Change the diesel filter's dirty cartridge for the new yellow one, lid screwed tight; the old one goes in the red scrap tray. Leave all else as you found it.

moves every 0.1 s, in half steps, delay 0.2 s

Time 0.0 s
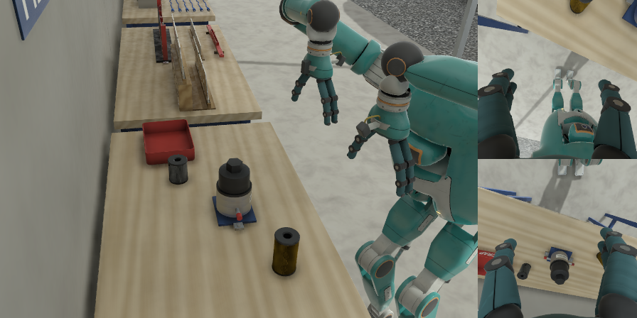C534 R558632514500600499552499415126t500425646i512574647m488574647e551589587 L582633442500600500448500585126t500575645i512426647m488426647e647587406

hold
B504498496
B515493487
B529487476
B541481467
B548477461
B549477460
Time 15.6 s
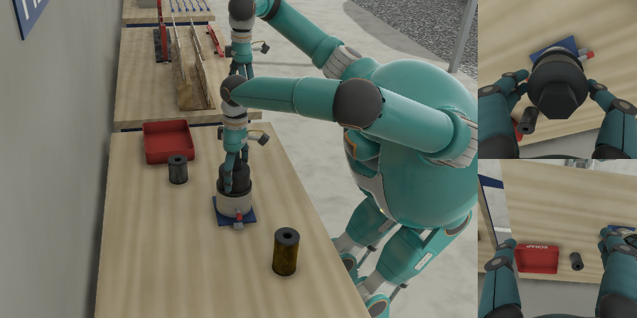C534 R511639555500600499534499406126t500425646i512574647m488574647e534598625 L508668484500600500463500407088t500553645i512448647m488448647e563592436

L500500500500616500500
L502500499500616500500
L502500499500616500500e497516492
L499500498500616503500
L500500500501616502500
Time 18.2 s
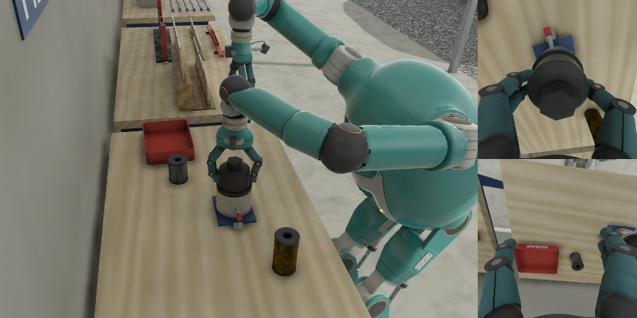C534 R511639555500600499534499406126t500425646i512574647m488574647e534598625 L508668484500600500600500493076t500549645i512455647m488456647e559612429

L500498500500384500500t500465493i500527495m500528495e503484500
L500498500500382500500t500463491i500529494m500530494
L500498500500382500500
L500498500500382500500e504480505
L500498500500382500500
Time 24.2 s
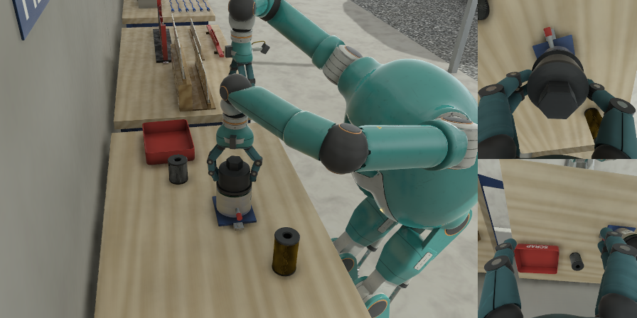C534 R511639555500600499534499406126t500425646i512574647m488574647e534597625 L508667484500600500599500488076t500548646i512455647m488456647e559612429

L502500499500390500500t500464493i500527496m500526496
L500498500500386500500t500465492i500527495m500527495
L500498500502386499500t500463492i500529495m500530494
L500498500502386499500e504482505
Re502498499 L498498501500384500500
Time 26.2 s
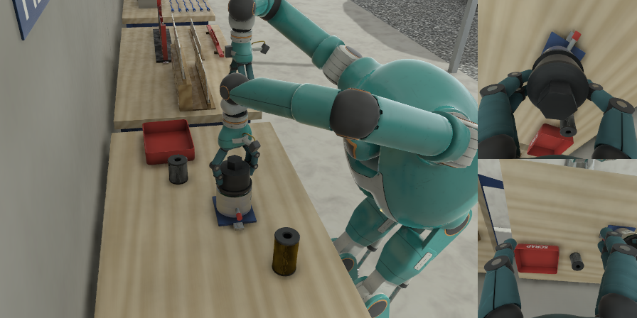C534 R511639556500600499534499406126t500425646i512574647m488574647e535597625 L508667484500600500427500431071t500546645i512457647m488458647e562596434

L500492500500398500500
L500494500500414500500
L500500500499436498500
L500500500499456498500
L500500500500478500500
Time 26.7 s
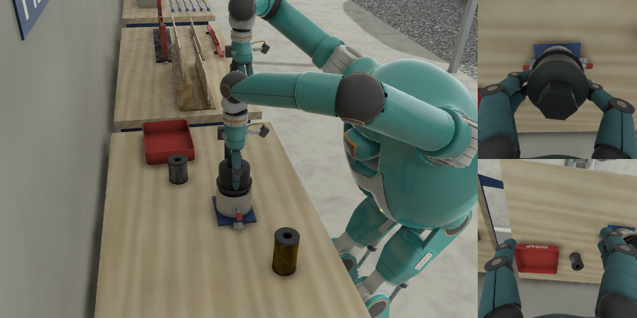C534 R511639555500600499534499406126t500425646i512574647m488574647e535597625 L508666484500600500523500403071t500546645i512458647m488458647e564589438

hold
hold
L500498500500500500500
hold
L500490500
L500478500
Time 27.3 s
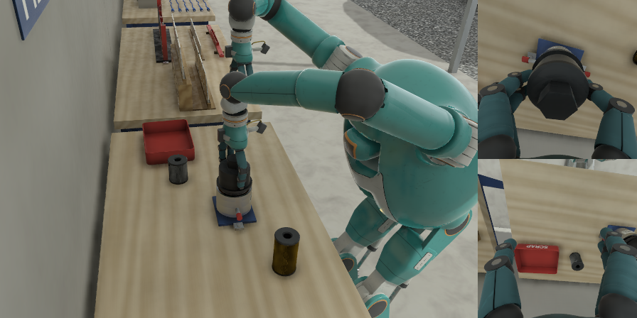C534 R511639555500600499534499406126t500425646i512574647m488574647e535597625 L508666484500600500537500407071t500546645i512458647m488458647e564589438

L500456500
L502434499
L498424491
L492424481
L485444466
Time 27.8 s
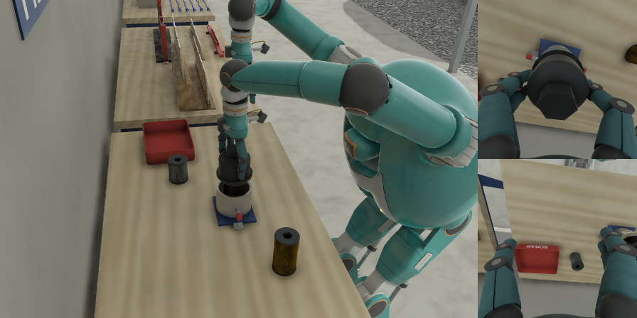C534 R511639555500600499534499406126t500425646i512574647m488574647e535597625 L508657484500600500537500407071t500546645i512458647m488458647e566585439

L480472452e507496492
L473506437
L468532428
L468554428
L470564434
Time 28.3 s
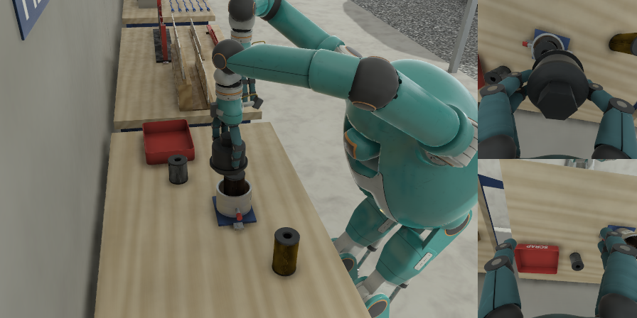C534 R511639556500600499534499406126t500425646i512574647m488574647e535597625 L503645473500600500537500407071t500546645i512458647m488458647e569584436

L473570440
L475574446
L479580451
L481584457
L485578468
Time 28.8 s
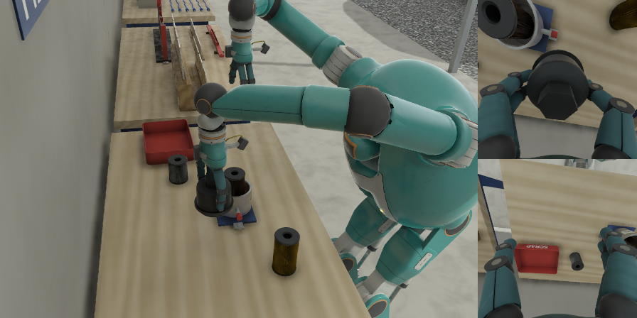C534 R511639555500600499534499406126t500425646i512574647m488574647e535597625 L495666453501600500537500407071t500546645i512458647m488458647e564598429

L491570482
L495552491
L500534497t500469494i500525496m500526496
L501518502t500487499i500511499m500511499
L500508500t500501500i500499500m500499500
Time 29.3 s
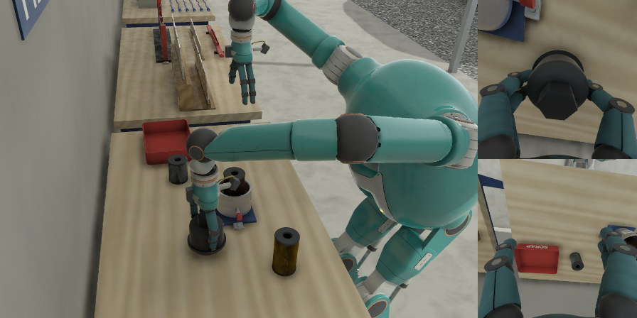C534 R511639555500600499534499406126t500425646i512574647m488574647e535597625 L492684447500600500537499407071t500546645i512458647m488458647e562607427

L500502500t500502500i500498500m500498500
Lt500502500i500497500m500497500
Lt500503500i500496500m500496500
Lt500508500i500490500m500489500
Lm500491500
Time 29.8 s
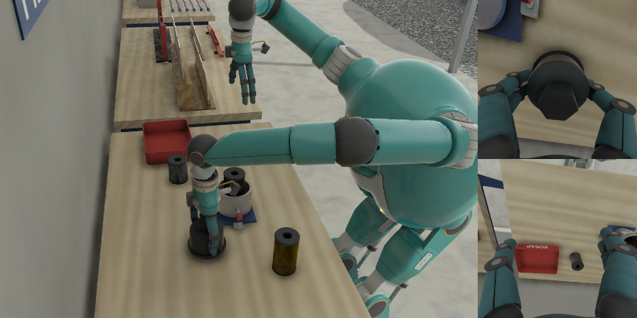C534 R511639555500600499534499406126t500425646i512574647m488574647e535597625 L492686447500600500537500407077t500549645i512455647m488455647e561607427

Lt500504500i500494500
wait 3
Rt500501500i500499500m500499500
R500502490t500510500i500490500m500490500 L500492500
R498506478t500512500i500488500m500488500 L500480500
R497512454t500511500i500489500m500489500 L500458500
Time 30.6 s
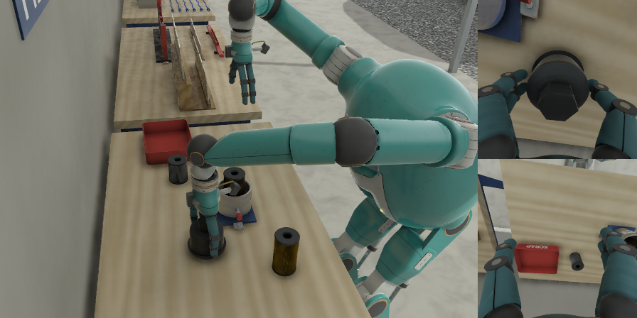C534 R511639555500600499534499406126t500426646i512573647m488573647e534597624 L493686447500600500537499407092t500555645i512446647m488446647e561607427

R497516428t500508499i500490499m500490499 L500436500500502500500t500495500i500502500m500502500
R495520410t500507500i500489500m500489500 L500426500500504500500t500490500i500510500m500510500
R495524401t500506500i500489500m500489500e457486414 L502428499502504499500t500492500i500512500m500512500
R495526397t500506500i500488500m500488500e460488409 L513434494502504499500i500505500m500505500
R495526397t500507500i500489500m500489500e465494405 L528442490500504500500t500495500i500505500m500505500
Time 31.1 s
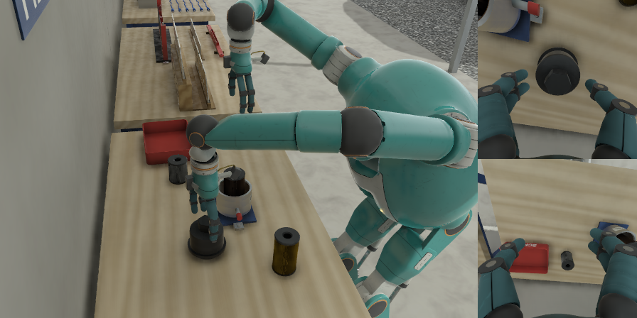C534 R511643540500600500534500406099t500441646i512556647m488556647e526595613 L492673447500600500536500407086t500551645i512449647m488448647e563601427

R495526397t500508500i500496500m500496500 L550454483500504500500t500498501i500504500m500504500e548458464
R495524397t500508500i500496500m500496500 L575470476500504500500t500504500i500501500m500501500e563458447
R495524397500500503500t500508500 L587484471500506500500t500498500i500501500m500501500e574466439
R496526398t500501500i500495500m500495500 L592498468500506500500t500491499i500507499m500507499
R494524403t500498500i500499500m500499500 L592506468500506500500t500499500i500501500m500501500
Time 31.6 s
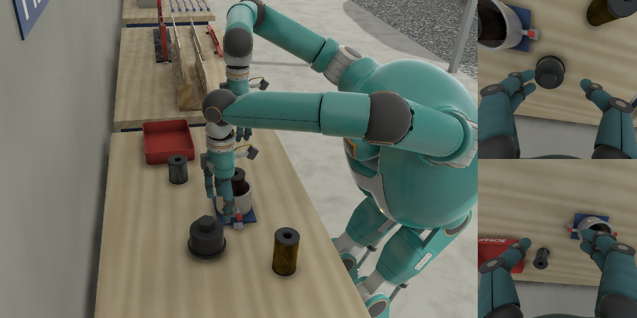C534 R509650511501600500534500406077t500451646i512544647m488544647e518594586 L503658444500600500532500405071t500546646i512458647m488458647e574591420

R495522410t500503500 L593512469499506498500t500499500i500499500m500499500
R496516431t500509499i500493499m500493499 L586516473500504497500
R498510456t500501500i500501500m500501500 L577516475500504497500m500498500
R498504478t500501500i500501500m500501500 L558512482
R499502493 L537508489
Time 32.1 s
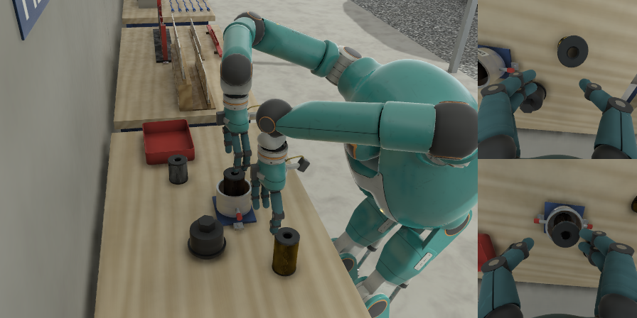C534 R508656485500600500534500406064t500458646i512539646m488539646e516598559 L531661435500600500527500404068t500543645i512459647m488458646e599589402

L518504493
L504502499500500500500
hold
L500500500
hold
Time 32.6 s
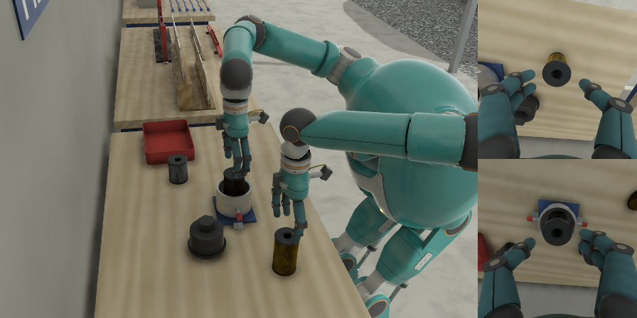C534 R508657484500600500534500406068t500457646i512542647m488542647e516599558 L538662433500600500526500403068t500543645i512458647m488458646e603590399

R503506500 L500508500
R503518500t500501500i500498500m500498500e500500500 L498522501t500498500i500502500m500502500
R503536500t500505500i500495500m500495500 L498542501t500495500i500505500m500505500e488506502
R502550499 L498558501
R502550499t500505500i500495500m500495500 L498554501t500495500i500505500m500505500
R500536500t500505500i500495500m500495500 L500540500t500495500i500505500m500505500
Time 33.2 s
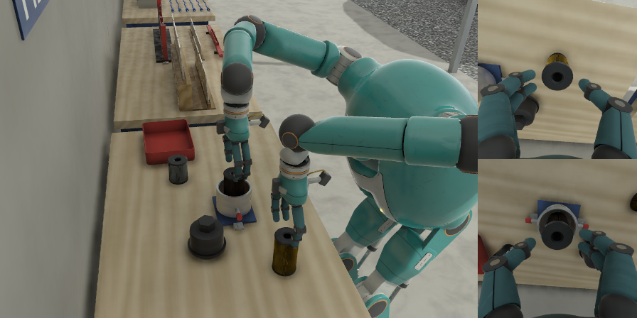C534 R509662484500600500534500406063t500459646i512539647m488539647e516601558 L538669433500600500526500403063t500541645i512461647m488461646e601592399

R501518502t500505500i500495500m500495500 L500522500t500495500i500505500m500505500
R501506502t500505500i500495500m500495500 Lt500495500i500505500m500505500
Rt500505500i500495500m500495500 Lt500495500i500505500m500505500
Rt500506500i500495500m500495500 Lt500495500i500505500m500505500
Rt500501500i500499500m500499500 Lt500501500i500501500m500505500
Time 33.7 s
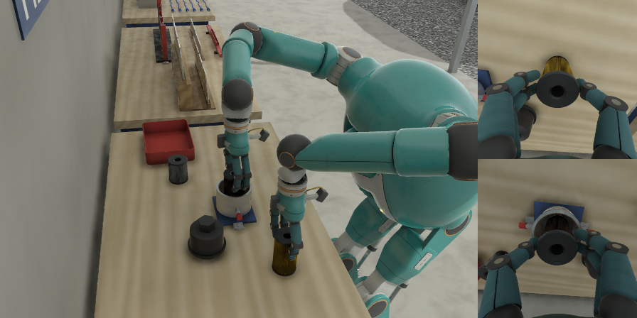C534 R509669484500600500534500406050t500466646i512533647m488533647e515603558 L538677433500600500526500403050t500534646i512467647m488467647e600594399

Rt500506498i500496499m500496499 Lt500496499i500503499m500502499
Rt500511497i500492498m500492498 Lt500491498i500506499m500505499
Rt500515496i500489497m500489497 Lt500485496i500510498m500508498
Rt500513497 Lm500509498
R500490500t500514497i500489498m500489498 Lt500486497i500511498m500510498
R500478500
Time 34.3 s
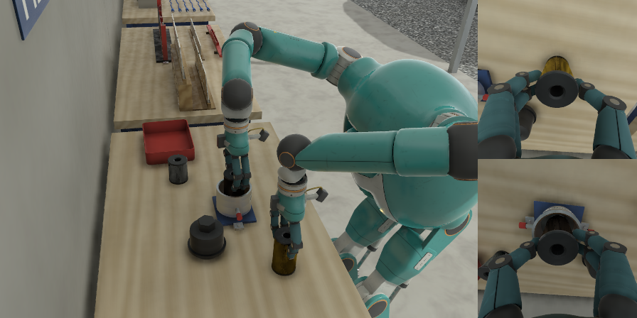C534 R509669484500600500534500406046t500468645i512531646m488531646e515603558 L538677433500600500526500403046t500532645i512468647m488469646e600594399

R500454497 L500490500
R502432499e513466497 L500478500500502500500
R498420501e516460500 L496456508
R497420505e514466502 L491434520500504500500
R485430522e510472515 L477428542500508500500
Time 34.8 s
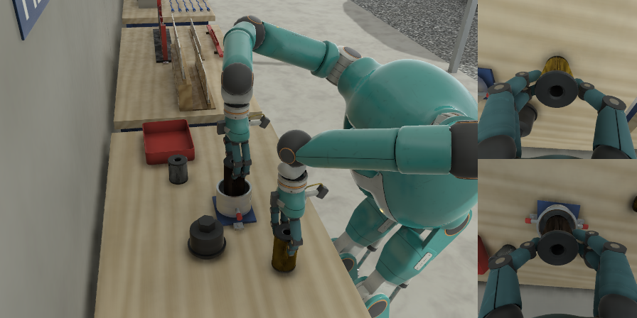C534 R509655484500600500534500406046t500468645i512531647m488531647e517597558 L537671433500600500525500403045t500532645i512468647m488470646e600592399

R469444545 L466434560500508500500
R456458563 L457444575500510500500
R447474575 L454456583500510500500e441470560
R442488582 L452468587499510498500
R442496585e496504562 L450474588500510500500
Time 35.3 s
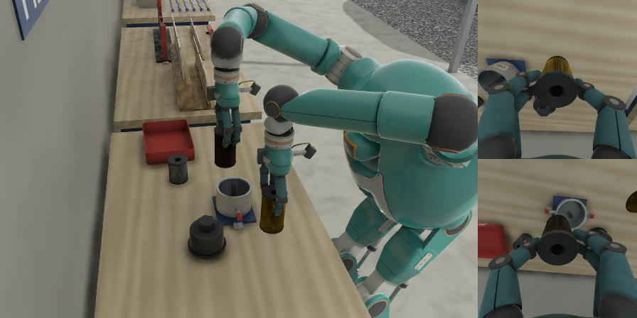C534 R501642494500600500534500406046t500468645i512531647m488531647e518593565 L529656448500600500518500402045t500532645i512468647m488470646e593586407

R441504583e499504560 L450482588502510499500
R442508582 L450484588500510500500
R442510582 L452488584501508502500
R444514583 L456494576501506502500
R444516583 L466496557
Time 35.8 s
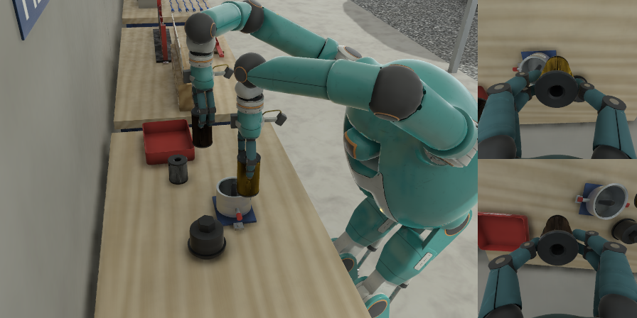C534 R483642520500600500534500406046t500468645i512531647m488531647e517596586 L513649474500600500508500400045t500532645i512468647m488470646e573582430

R442518582e503512539 L479498537500502500500
R443520579 L489498519
R446522579 L497500505
R444526580502500499500 L500500500501500502500
R444528580 L500500500
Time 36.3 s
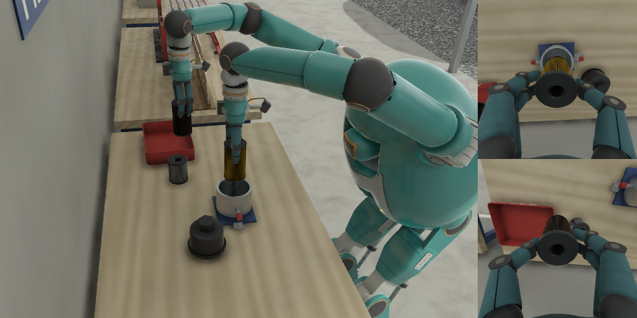C534 R468647540500600500534500406046t500468645i512531647m488531647e517599595 L508649484501600500506500400045t500531645i512468647m488470646e567584439

R449530574
R454532565e499516511
R466530547e501510507
R481522528
R492514512
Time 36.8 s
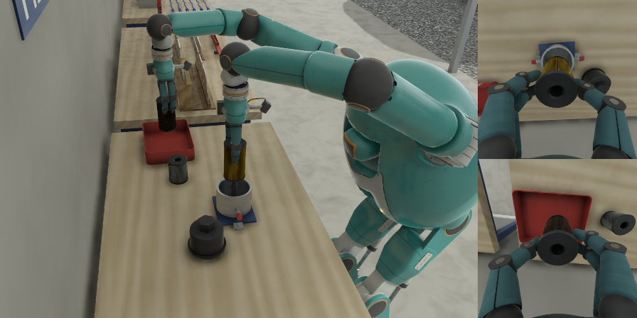C534 R454656561500600500534500406046t500468645i512531647m488531647e517606601 L508649484500600500506500400045t500531645i512468647m488470646e567584439

hold
hold
hold
hold
hold
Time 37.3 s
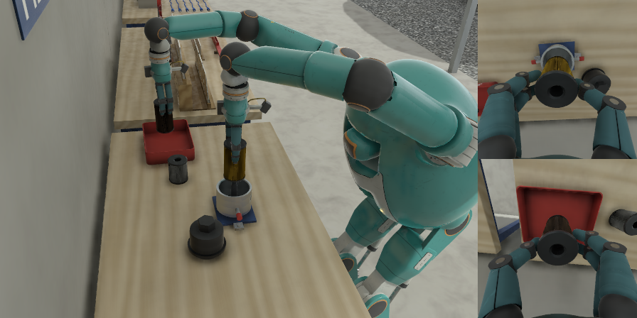C534 R453658563500600500534500406046t500468645i512531647m488531647e516607601 L508649484500600500506500400045t500531645i512468647m488470646e567584439

hold
R502498499
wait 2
R500510500 L502508499
R500522500 L502520499
R498534501 L500528500
R498544501 L500530500
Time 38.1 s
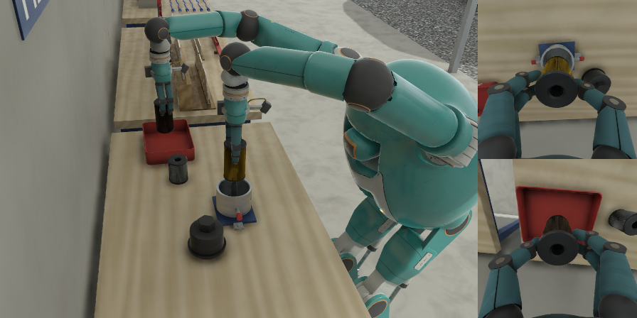C534 R453660562500600500534500406046t500468645i512531647m488531647e516608602 L508650484500600500506500400045t500531645i512468647m488470646e567585438

R500550500 L500530500
R502548499 L502532499
R500536500 L500536500
R500524500 L500542500
R500512500 L500546500
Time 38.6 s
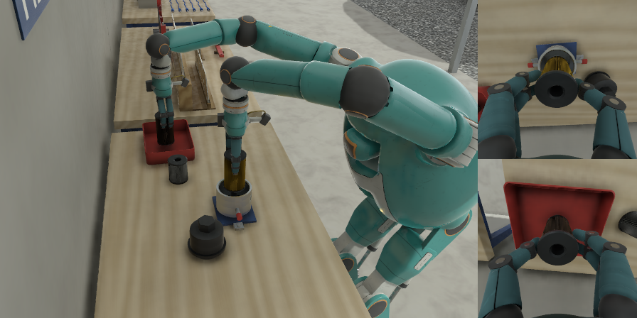C534 R453671562500600500534500406046t500468645i512531647m488531647e516612603 L508658484500600500506500400045t500531645i512468647m488470646e566587437

L500546500
L500538500
L500526500
L500514500
hold
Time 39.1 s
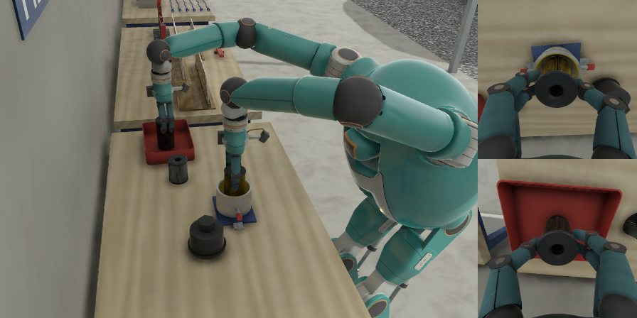C534 R453674563500600500534500406046t500468645i512531646m488531647e515613603 L508670484500600500506500400045t500531645i512468647m488470646e563592437

hold
L500500500
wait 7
R500502500500498500500t500510498i500492498m500492498 L500502500500498500500t500491498i500508498m500507498
R500502500500496500500t500503500i500498500m500498500 L500502500500496500500t500497500i500502500m500502500
Rt500499500i500501500m500501500 Lt500501500i500499500m500499500
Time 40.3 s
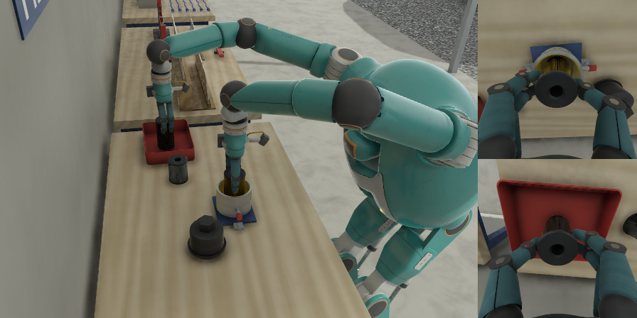C534 R453674563500600500535500406046t500468645i512531646m488531646e515613603 L508671484500600500507500400045t500532645i512468646m488470646e563593437

Rt500498500i500502500m500503500 Lt500502500i500498500m500498500
R500502500t500497500i500504500m500504500 Lt500503500i500497500m500496500
Rt500496500i500505500m500505500 Lt500504500i500495500m500495500
Rt500490500i500510500m500510500 Lt500510500i500490500m500490500
R500498500t500492500 L500498500t500504500i500497500m500496500
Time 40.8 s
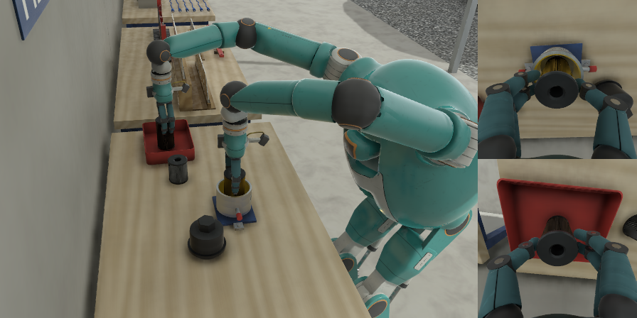C534 R453674562500600500536500407053t500464646i512534647m488534647e515613603 L508672484500600500508500400052t500535645i512465647m488466646e563593437

R500488500 L500488500t500510500i500491500m500490500
R500474500 L500472500t500515500i500486500m500485500
R500452500 L500450497t500514500
R500434500 L498434494
R500424500 L492436481
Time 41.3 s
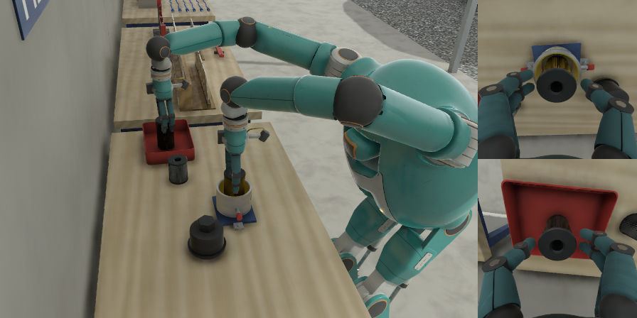C534 R453668563500600500536500407069t500456646i512542647m488543647e516611603 L508665483500600500508500400085t500552646i512450647m488450647e564590436

R500428500 L483452460
R500448500 L472478436500502500500
R500468497 L462500417
R499486498 L460518409
L460528409
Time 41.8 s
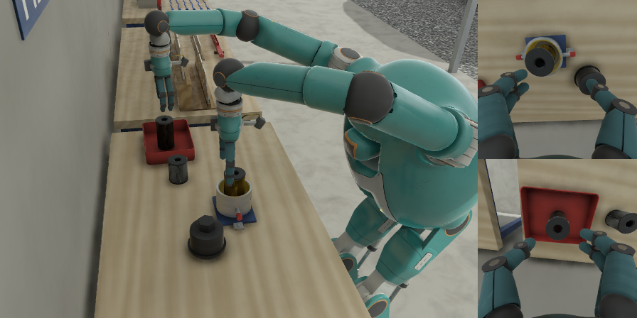C534 R453652562500600500536500407069t500456646i512542647m488543647e516606600 L502655470500600500507500400091t500555646i512446647m488446647e567590432

L462532417
L467532427500502500500
L476526447
L485516468
L494506487
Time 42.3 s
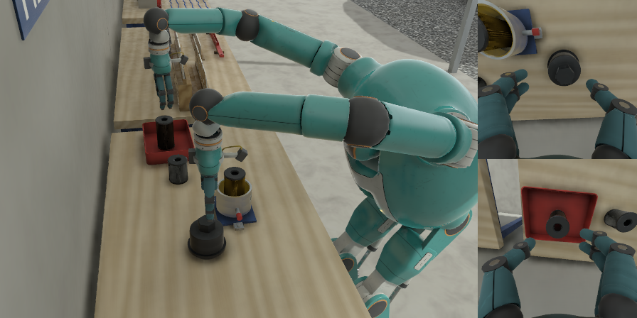C534 R453652562500600500536500407069t500456646i512543647m488543647e516606600 L493663449500600501506501400092t500555646i512446647m488446647e565599427

hold
hold
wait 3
R498500501
hold
hold
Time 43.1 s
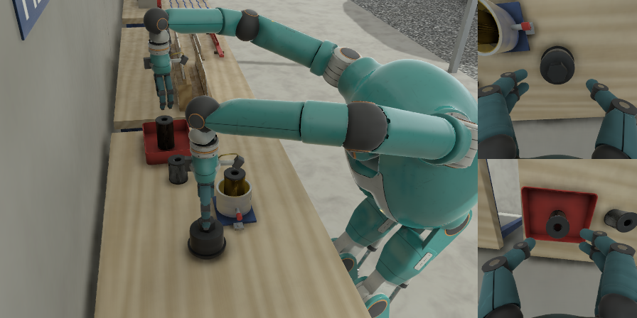C534 R453652563500600500536500407069t500456646i512543647m488543647e516606600 L493664447500600500506500400092t500555646i512446647m488446647e564599427

hold
L500512500
L498528501
L498548501
L498564501t500493500i500504500m500504500
L499570498t500492500i500505500m500505500
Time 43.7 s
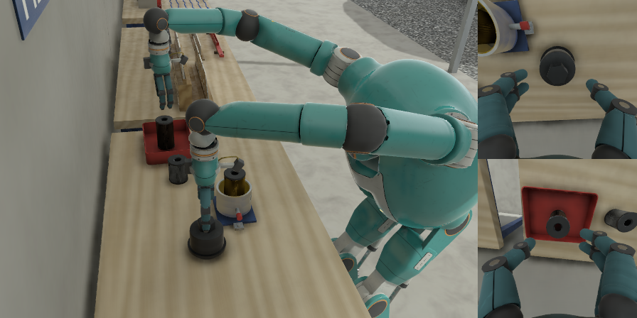C534 R453652563500600500536500407069t500456646i512543647m488543647e516606600 L492668447500600500506500400092t500555646i512446647m488446647e564602427

L499566498t500494500m500505500
L500550500t500498500i500505500m500505500
L501532502i500505500m500505500
L501516502i500505500m500505500
Lt500498500i500505500m500505500
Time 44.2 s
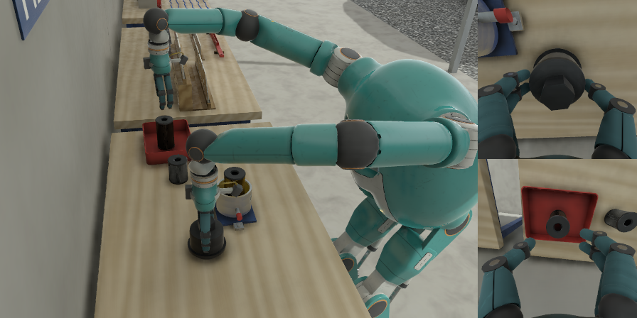C534 R453652563500600500536500407069t500456646i512543647m488543647e516606600 L492683447500600500506500400080t500548646i512451647m488451646e562608426

Lt500497500i500505500m500505500
L500500500t500501500i500501500m500505500
Lt500488500i500509500m500509500
Lt500474497i500519498m500518498
Lt500463492i500527495m500526495
Lm500526495
L500498500t500463491i500529494m500529494
L500490500
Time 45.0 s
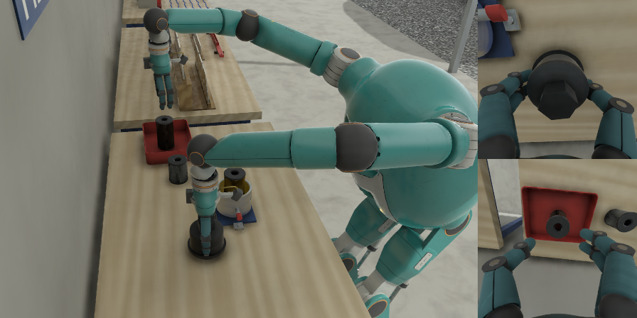C534 R453652563500600500536500407069t500456646i512543647m488543647e516606600 L492686447500600500506500400071t500546645i512457647m488457646e562609425

L500476500e501480507
L501452504e506468508
Re503494500 L502432509e508468507
L508422517e509466505
L511410527498502501500e512454511
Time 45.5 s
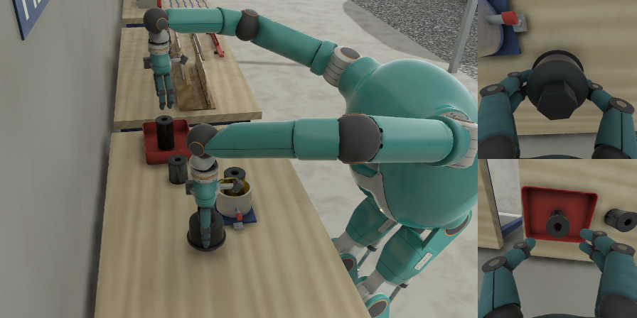C534 R453652563500600500536500407069t500456646i512543647m488543647e516606600 L493676448500600500506500400071t500545645i512457647m488457646e563604426

L520418541e511452517
L524424553
L528436564
L532446572502502499500
L534458578
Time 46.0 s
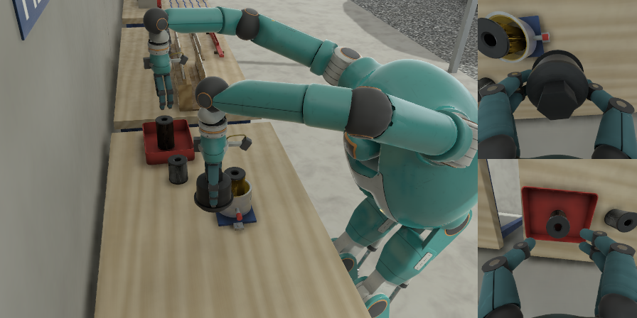C534 R453652563500600500536500407069t500456646i512543647m488543647e516605600 L497656458499600500505500400071t500545645i512457647m488457646e566594429

L534470581
L533488576
L528502564500502500500
L518510542
L509514521
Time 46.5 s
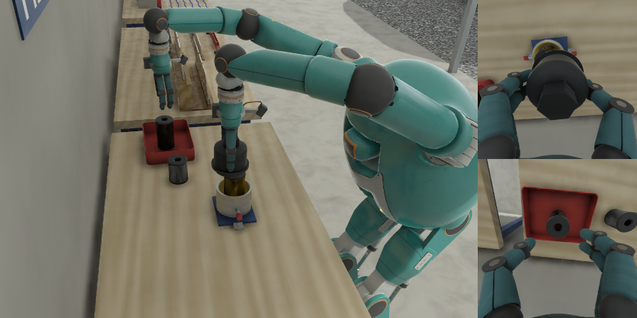C534 R453652563500600500536500407069t500456646i512543647m488543647e516605600 L506648479500600500504500400071t500545645i512457647m488457646e567585436

L503512508
hold
hold
hold
L499512498
L499526498
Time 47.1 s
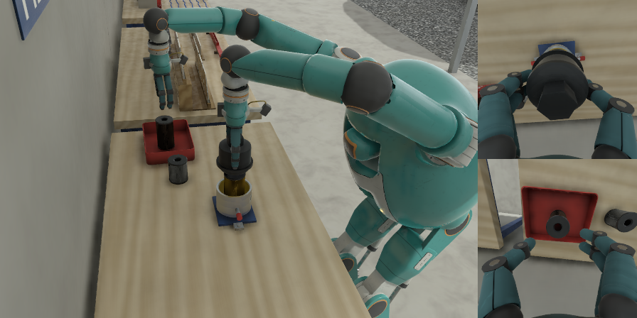C534 R453652563500600500536500407069t500456646i512543647m488543647e516605600 L508651484500600500503500400071t500545645i512457647m488457646e567585438

L500544500
L500556500
L500554500
L500540500
L500528500
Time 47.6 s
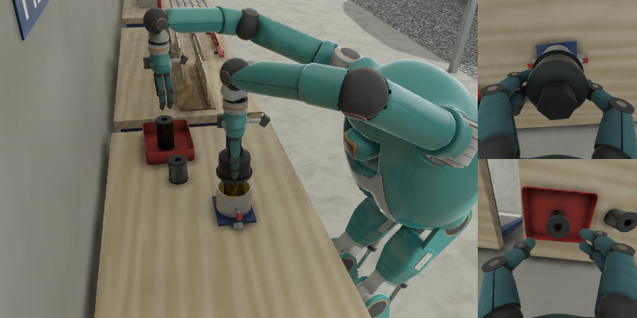C534 R453652563500600500536500407069t500456646i512543647m488543647e516605600 L508660484500600500503500400071t500545645i512457647m488457646e565589437

L500518500
L500508500
hold
hold
L500500500499518498500
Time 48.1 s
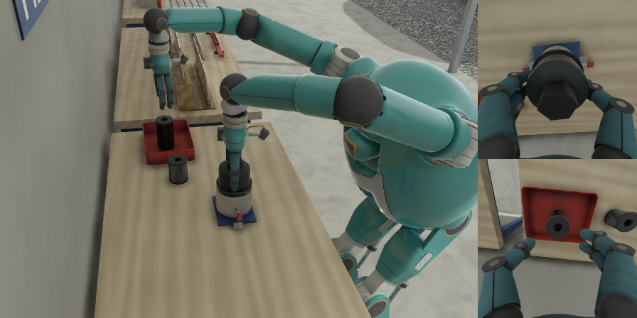C534 R453652563500600500536500407069t500456646i512543647m488543647e516605600 L508667484500600500503500400071t500545645i512457647m488457646e564592436

L500502500499542498500
L500502500498574501500
L500500500498600501500e497514492
L499502498500610500500
L499502498500612500500
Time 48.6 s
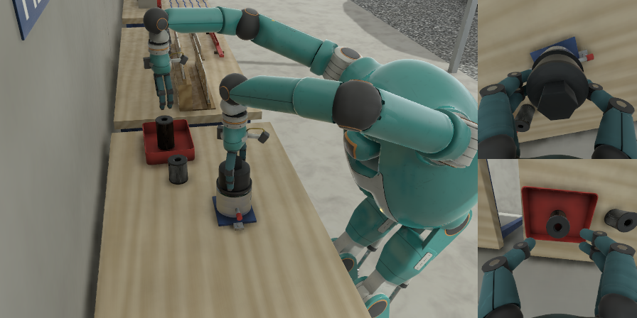C534 R453652563500600500536500407069t500456646i512543647m488543647e516605600 L508667484500600500472500404071t500545645i512457647m488457646e563594435

L499502498498612501500
R500500500 L499502498498612501500e497516492
L499502498498612501500
L499502498500612503500
L498502497501612502500
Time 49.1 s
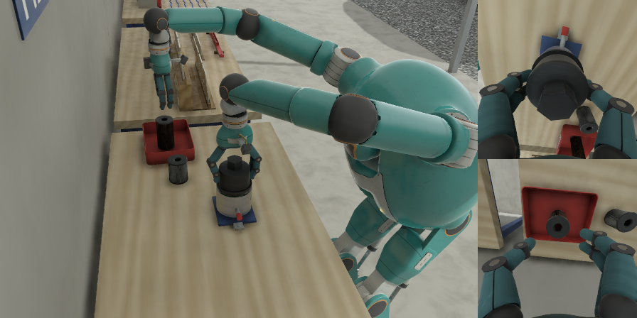C534 R453652563500600500536500407069t500456646i512543647m488543647e516605600 L508667484501600500402501478071t500545645i512457647m488457646e561599433

L498500497500612500500e498514494
L498502497500612503500
L498502497501612502500
L498500497501612502500
L496500498501612502500e499510496
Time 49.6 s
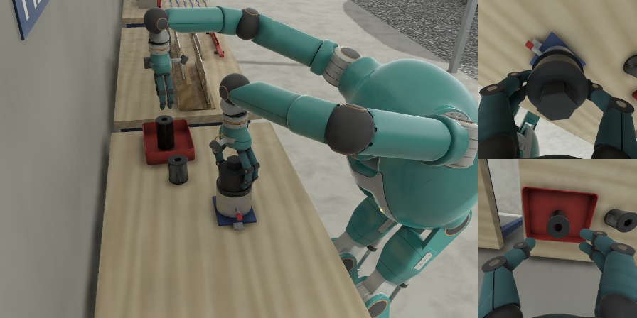C534 R453652563500600500536500407069t500456646i512543647m488543647e516605600 L508667484500600500434501575071t500545645i512457646m488457646e560604431

L496502498501612502500
L496502498501612502500
L496500498503612500500
L496502498503612500500
L497500500501612502500
